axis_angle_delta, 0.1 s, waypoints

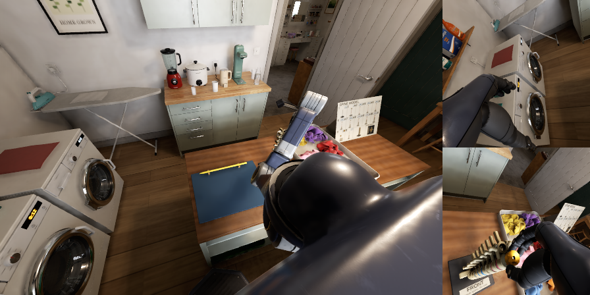R 310 -683 1174, 1 0 -100, 40 -92 0, 21, tips 15 29 124, 25 65 125, 6 65 125, -10 41 57, -21 41 52. L 495 347 1363, 0 0 -100, -100 0 0, 96, tips 15 12 123, 21 -106 124, 4 -106 125, -13 -107 122, -28 -104 102. Base. Head -40 45. Camera 95 -53 1626, 54 -46 -70, -64 -76 0

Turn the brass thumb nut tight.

right position: 0.1 0.2 0.0; rotation: 0.01 0.01 -1.00 51.8; gripper: 0.6; thumb: 0.1 0.9 -0.2; index: -0.1 -0.6 -0.1; middle: 0.0 -0.4 -0.2; ring: -0.1 0.1 -0.1; little: 0.1 -0.1 0.1
left position: -0.1 0.1 0.0; rotation: -0.63 -0.77 -0.06 0.1
base: 0.0 0.0 0.1
head: 0.1 0.0
